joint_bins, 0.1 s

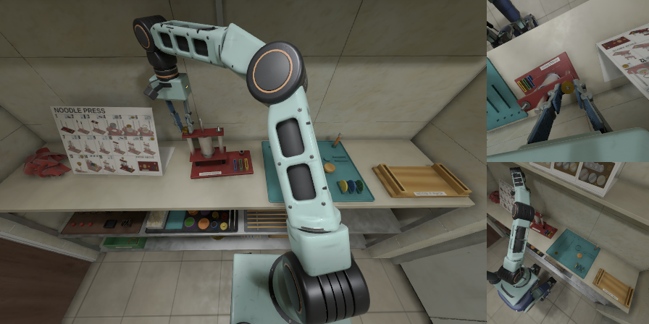R joints -11 46 57 61 -37 90 -117, 496 366 241, 0 0 -100, 10 100 0, 28. Torso joints 284. Base. Camera -2 137 617, 65 1 -76, 2 -100 0

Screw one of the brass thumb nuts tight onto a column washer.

126 126 121 128 133 126 158 43 128 128 128 128
